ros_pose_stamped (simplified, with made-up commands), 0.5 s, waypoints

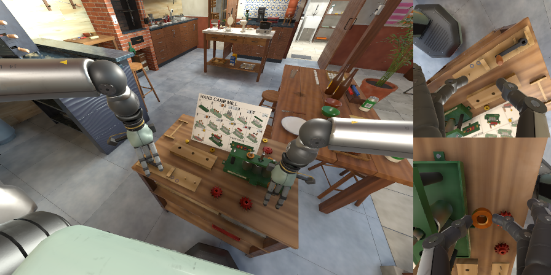R 443 -196 121, 1 1 -100, -99 14 -1, 29, tips 0 -24 145, 23 78 145, 0 22 146, -23 85 143. L 415 315 236, 1 0 -100, 77 64 1, 46, tips 0 32 145, 23 -98 133, 0 -31 147, -23 -99 132. Base. Camera 133 18 676, 68 15 -72, 22 -98 0
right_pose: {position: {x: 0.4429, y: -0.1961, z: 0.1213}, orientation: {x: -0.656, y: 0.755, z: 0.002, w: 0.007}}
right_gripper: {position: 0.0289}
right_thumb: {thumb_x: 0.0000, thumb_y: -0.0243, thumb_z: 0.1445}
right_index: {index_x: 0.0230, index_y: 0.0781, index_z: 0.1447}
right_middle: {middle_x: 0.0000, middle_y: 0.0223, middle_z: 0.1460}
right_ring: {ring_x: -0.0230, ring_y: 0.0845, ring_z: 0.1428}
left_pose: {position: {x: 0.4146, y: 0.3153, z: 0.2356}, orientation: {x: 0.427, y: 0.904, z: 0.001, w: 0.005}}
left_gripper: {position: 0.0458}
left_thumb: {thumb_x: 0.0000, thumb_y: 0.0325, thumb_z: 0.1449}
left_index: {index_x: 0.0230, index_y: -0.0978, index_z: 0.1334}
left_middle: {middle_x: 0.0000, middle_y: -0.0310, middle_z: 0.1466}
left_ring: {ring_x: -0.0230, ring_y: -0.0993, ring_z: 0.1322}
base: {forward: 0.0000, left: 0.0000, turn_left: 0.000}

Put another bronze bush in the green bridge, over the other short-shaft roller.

right_pose: {position: {x: 0.5448, y: -0.2002, z: 0.2211}, orientation: {x: -0.628, y: 0.778, z: 0.004, w: 0.006}}
right_gripper: {position: 0.0139}
right_thumb: {thumb_x: 0.0000, thumb_y: -0.0087, thumb_z: 0.1395}
right_index: {index_x: 0.0230, index_y: 0.0785, index_z: 0.1446}
right_middle: {middle_x: 0.0000, middle_y: -0.0015, middle_z: 0.1371}
right_ring: {ring_x: -0.0230, ring_y: 0.0898, ring_z: 0.1394}
left_pose: {position: {x: 0.4152, y: 0.3157, z: 0.2351}, orientation: {x: 0.427, y: 0.904, z: 0.001, w: 0.005}}
left_gripper: {position: 0.0466}
left_thumb: {thumb_x: 0.0000, thumb_y: 0.0328, thumb_z: 0.1449}
left_index: {index_x: 0.0230, index_y: -0.1024, index_z: 0.1287}
left_middle: {middle_x: 0.0000, middle_y: -0.0317, middle_z: 0.1465}
left_ring: {ring_x: -0.0230, ring_y: -0.1022, ring_z: 0.1293}
base: {forward: 0.0000, left: 0.0002, turn_left: 0.000}
